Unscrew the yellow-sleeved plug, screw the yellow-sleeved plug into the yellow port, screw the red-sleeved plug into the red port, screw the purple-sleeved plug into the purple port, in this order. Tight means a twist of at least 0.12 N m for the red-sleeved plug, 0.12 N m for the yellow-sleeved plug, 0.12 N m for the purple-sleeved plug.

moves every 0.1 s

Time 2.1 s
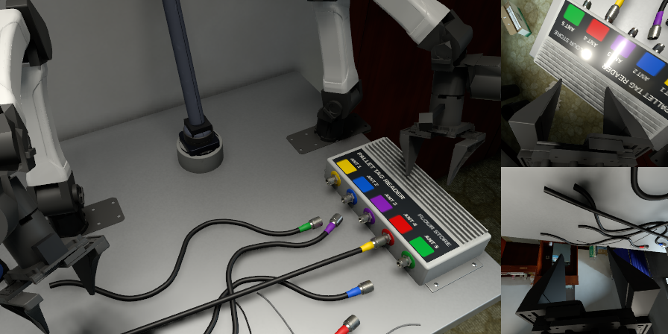C544 R440655338547579460559506581075 L586660410502586450426535557075

L500500500500500500460
L496500497502510496460
L491500493506525489470
L487499490508537484500
L485499489509542482500
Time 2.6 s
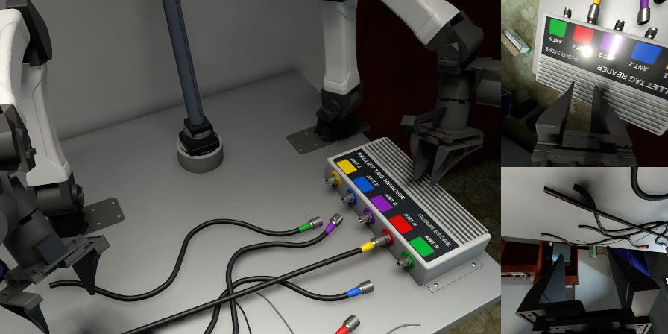C544 R440655338547579460559506581075 L582660407499590455454539580034

L485499489509543482500
L485500489508543482500
L485500489508544483500
L485500489507544483500
L486500488507544484500
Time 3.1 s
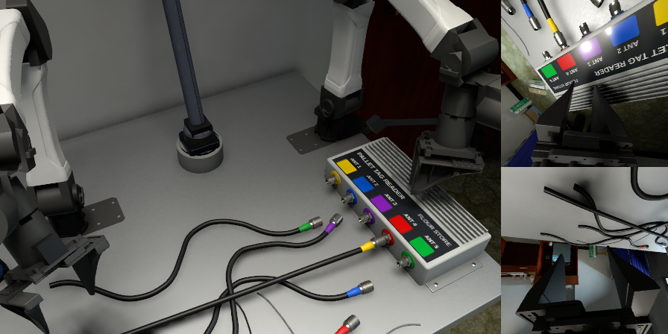C544 R440655338547579460559506581075 L575659401499594467527532591034

L486501488507544484500
L486501489507544484500
L486501489507545485500
L486501489508545485500
L486501488508545486500
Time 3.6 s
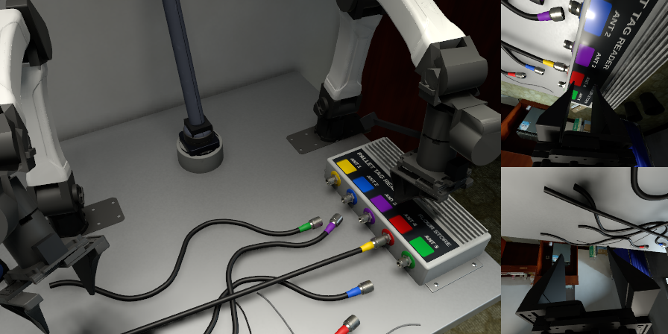C544 R440655338547579460559506581075 L569660395503597477586509550034

L487502489507545486500
L488503489507545486500
L489504488507544486500
L489505487507544486500
L489507487507545486500
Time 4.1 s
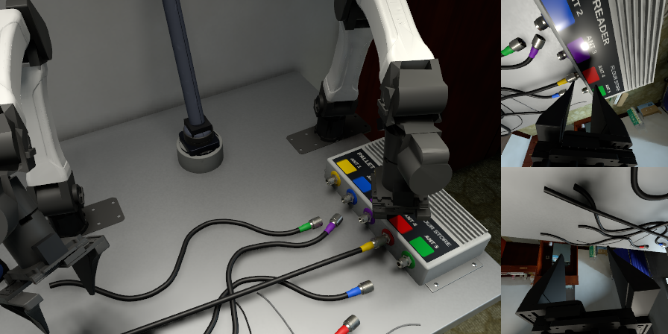C544 R440655338547579460559506581075 L563662389511598483597486481034

L489510488508545486500
L491512489508545486500
L492515490508545486500
L495516492507540488500
L499517493506533490500
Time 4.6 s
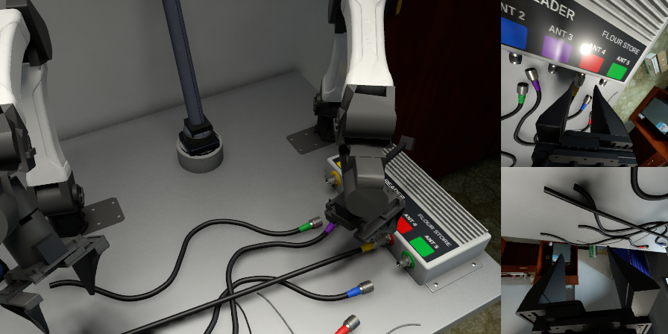C544 R440655338547579460559506581075 L559668385520597484558475422034

L501514495505522493500
L501508497503512496500
L501503499501504498500
hold
hold
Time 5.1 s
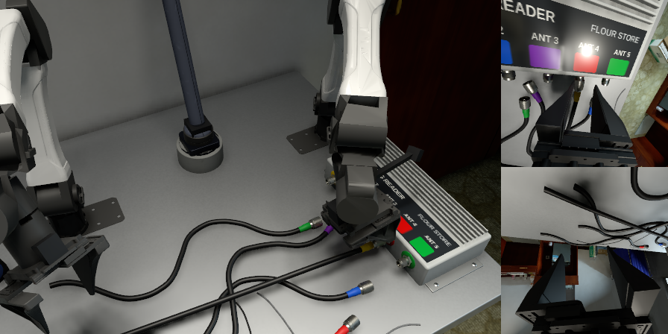C544 R440655338547579460559506581075 L559671384522596484545476414034

L498504501498500501500
L494510503495498503500
L494515502494497503500
L498518499
L501517497499500501500
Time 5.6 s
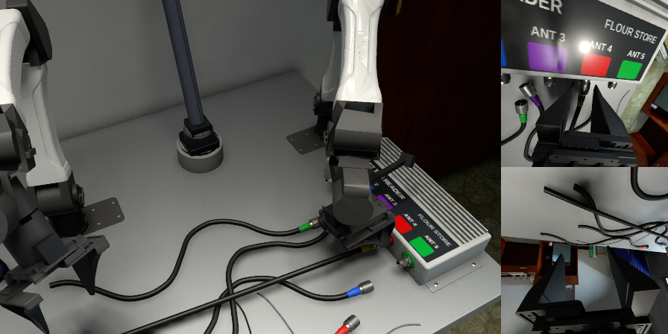C544 R440655338547579460559506581075 L558676385520596479548472417034

L501514497
L500510498
hold
hold
L500501500500500500466
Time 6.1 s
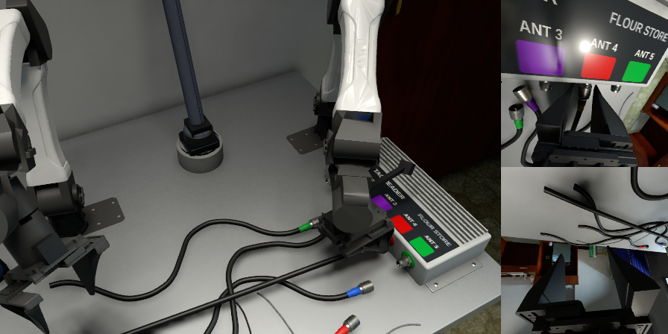C544 R440655338547579460559506581075 L558679384520596480547473416032

hold
hold
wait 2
L500500500496500498500
L501499499489499494500
L502498499484499492500
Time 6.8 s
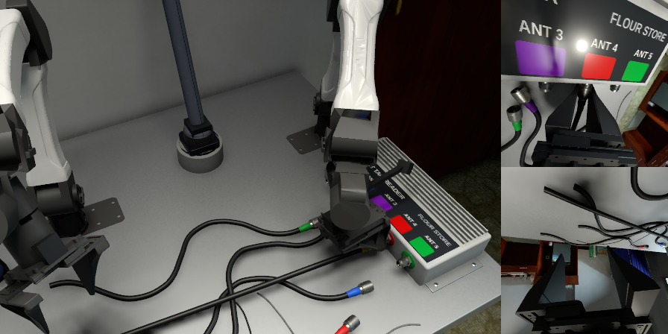C544 R440655338547579460559506581075 L558679384521595476547469417019

L502499499483499491500
L502499499483499491500
L502500498483499490500
L501500499487499492500
L501501499492500496500
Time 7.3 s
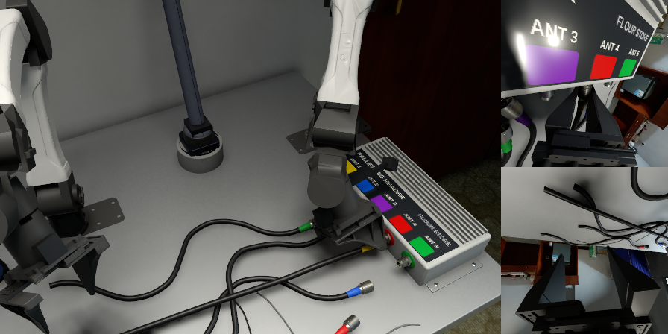C544 R440655338547579460559506581075 L559678383536580452541440431019

hold
hold
L500501499500500500510
L500501499500500500504
hold
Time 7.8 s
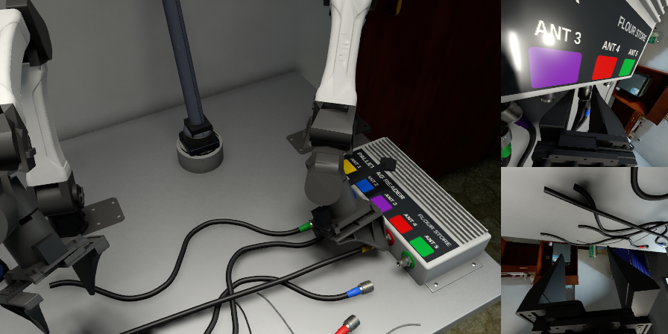C544 R440655338547579460559506581075 L559678383537578450540438433025

hold
L501497496499500500500
L505486486493499499500
L508477476489499497500
L510482471488499497500
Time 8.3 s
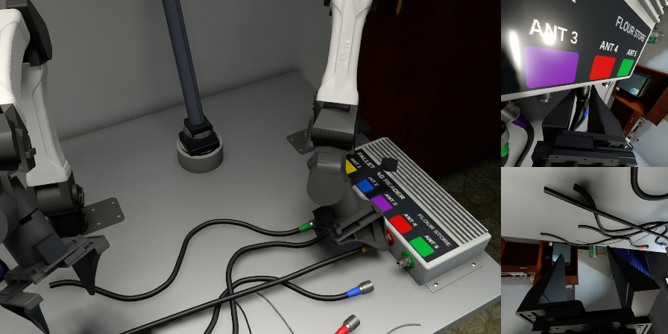C544 R440655338547579460559506581075 L559677382536578449541438433024

L509492474490499497500
L501510500499500499500
L493521527509501501500
L491514535511501501500
L494502530509500501500
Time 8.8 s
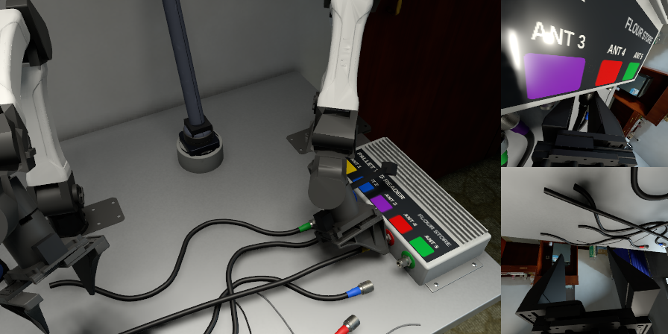C544 R440655338547579460559506581075 L558680383535579449541438433024

L503485503500499499500
L512475476491498497500
L512483467490498497500
L508494471491499497500
L499511498500501500500
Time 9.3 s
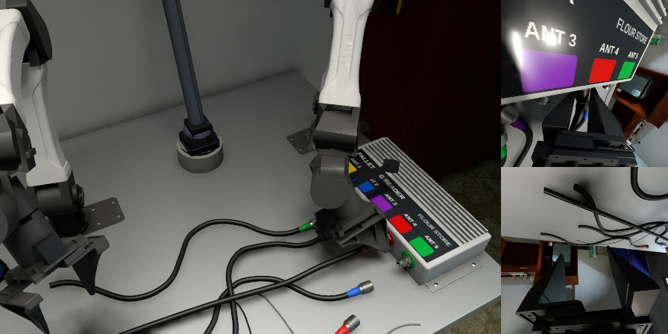C544 R440655338547579460559506581075 L560679382536579451542439433024

L491522525509501502500
L489515534511501503500
L493502528509500502500
L501484501499499499500
L509475475490498497500
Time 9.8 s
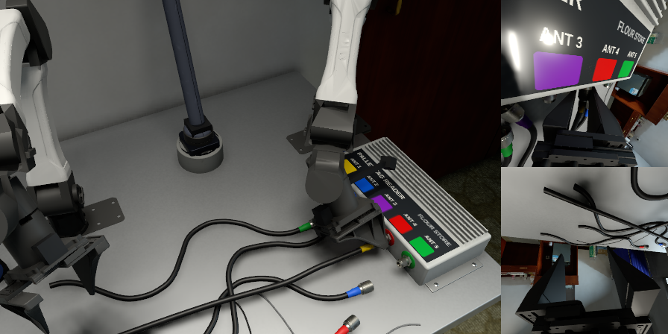C544 R440655338547579460559506581075 L558677384537578449540437433023

L511483467489499498500
L508494470490500498500
L499511498499500500500
L491522525508501502500
L490514534511501502500
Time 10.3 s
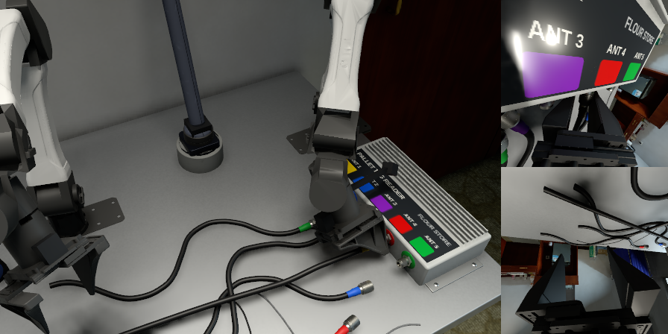C544 R440655338547579460559506581075 L559680383535579450541439432024

L494502528509500502500
L502485501500499499500
L510476475491498497500
L512484467489499497500
L508495471490500498500
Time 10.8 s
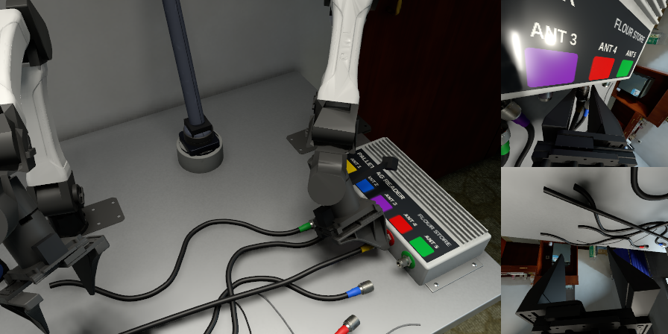C544 R440655338547579460559506581075 L559677383536579450541439433024

L499512498499500500500
L491521525509501502500
L489514534511501502500
L493502529509500502500
L502485502500499499500
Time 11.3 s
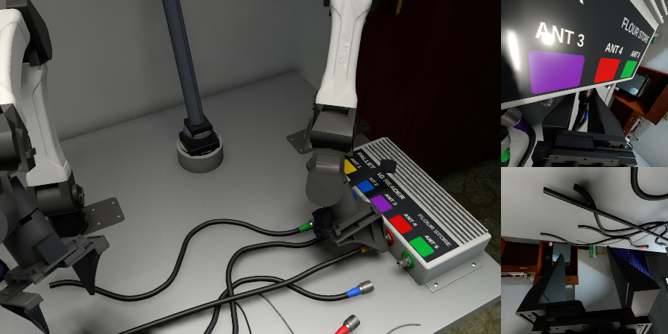C544 R440655338547579460559506581075 L558679384535578449540438433024

L511476475491498497500
L512484467489499497500
L508495471490500498500
L499511499500500500500
L490521526509501502500
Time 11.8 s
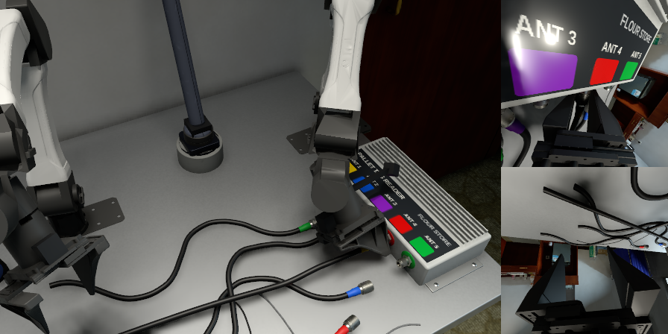C544 R440655338547579460559506581075 L560680382535579451542439432023

L489514535511501502500
L493501529509500502500
L502485502500499500500
L510475476491498497500
L511484467489499497500
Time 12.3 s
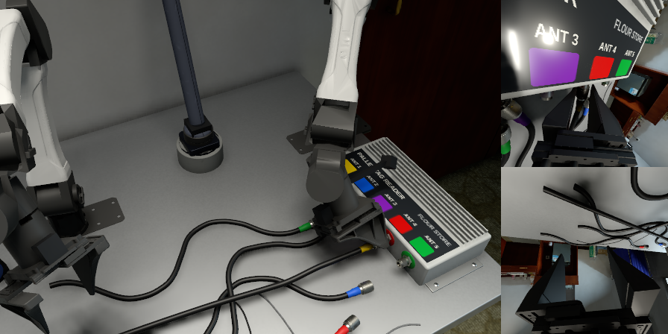C544 R440655338547579460559506581075 L559677383537578450541438433024

L508495471490500498500
L499512498499501501500
L491522526509501503500
L489515534511501502500
L493502529509500502500
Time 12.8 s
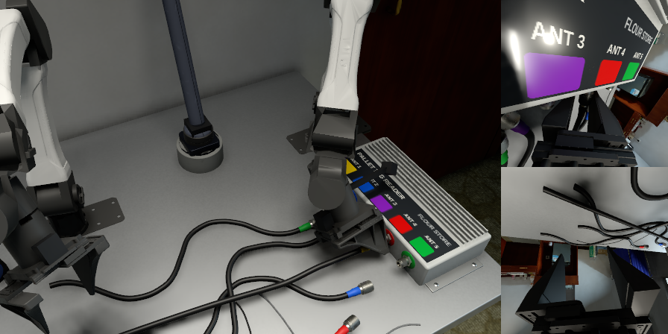C544 R440655338547579460559506581075 L558680383535579449540438432024

L501486501500499499500
L508477475491498497500
L509484467489499497500
L506495471490500499500
L497512498500501502500
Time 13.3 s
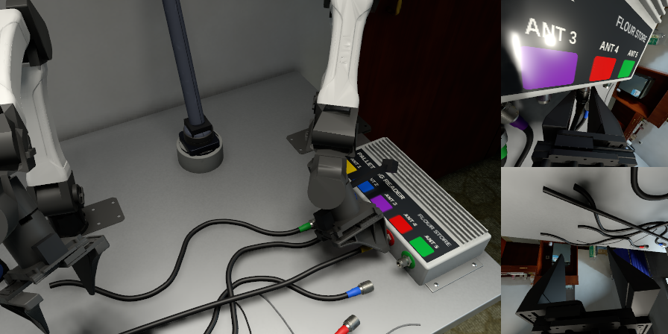C544 R440655338547579460559506581075 L560679382537579451541439433024

L489523525509501504500
L489519534511501503500
L494510531
L499501517507500502500
L502496503504499501500
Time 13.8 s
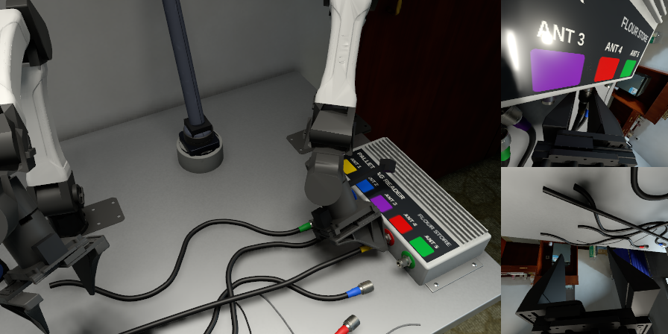C544 R440655338547579460559506581075 L558679384536578449540438433024

L503497500503499500500
hold
L499502503502500501500
hold
L501498499499500500500
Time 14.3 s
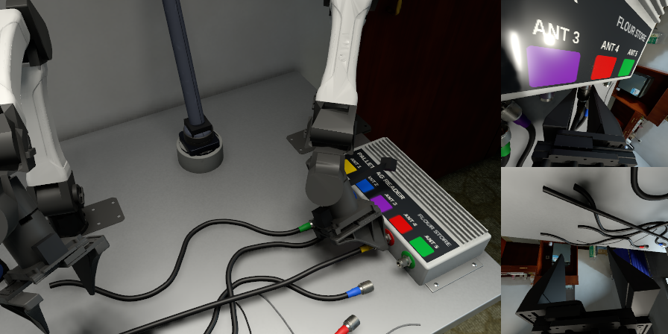C544 R440655338547579460559506581075 L559678383536579450541438432023

L505484484492499498500
L508474471486499496500
L509476465485499496500
L507486470487499496500
L499509501499500500500
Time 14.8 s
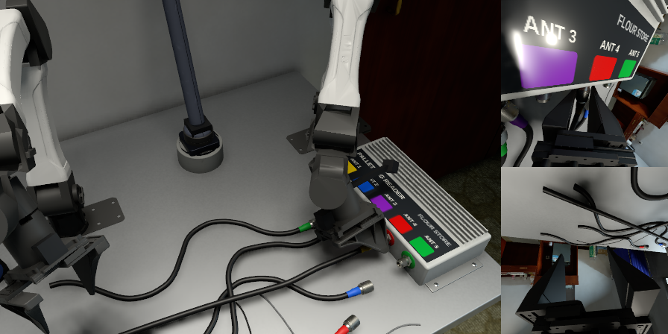C544 R440655338547579460559506581075 L560678382536579451542439432024

L491524532511501503500
L489519540514501503500
L494506533512500502500
L503484500499499498500
L511470470488497496500
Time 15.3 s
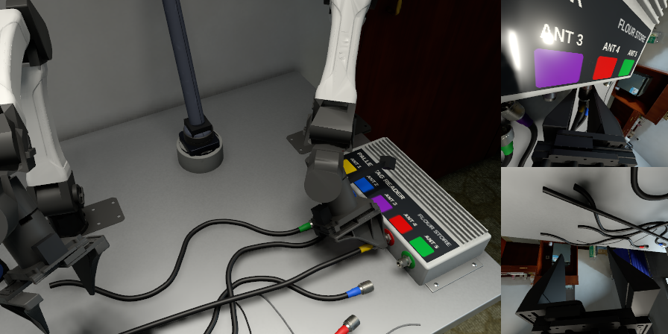C544 R440655338547579460559506581075 L558677384536578449540438433023

L512477462486498496500
L508489467487499497500
L498511499499500501500
L489525531511501504500
L488520540514501504500
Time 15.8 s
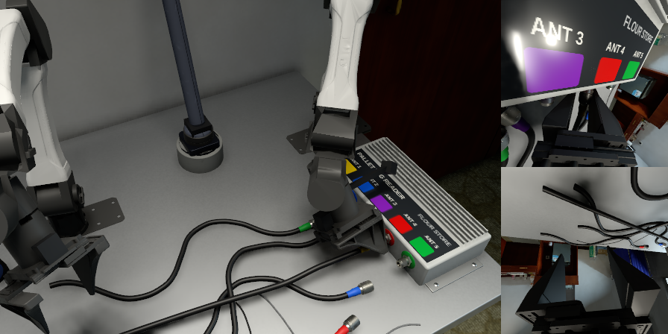C544 R440655338547579460559506581075 L558680383535579451541439432025

L494508534512500502500
L503485500500499499500
L511471470488498496500
L513477461485498496500
L509490469488499497500
